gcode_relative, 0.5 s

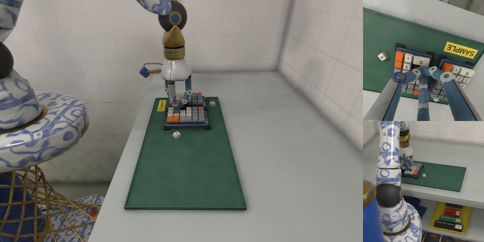R 514 99 54, 0 -1 -100, 27 96 -1, 0, tips 0 -8 148, 7 4 147, -6 4 147. Base. Camera 554 -497 372, -4 84 -54, 100 3 -3

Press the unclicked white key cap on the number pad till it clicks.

G91 G1 X0.0 Y0.3 Z5.4 A0.0 B0.0 C0.0 S0.4
M100 (thumb) 0.0 1.4 -1.9
M100 (index) -4.2 -1.7 -3.1
M100 (middle) 3.4 -2.0 -3.0
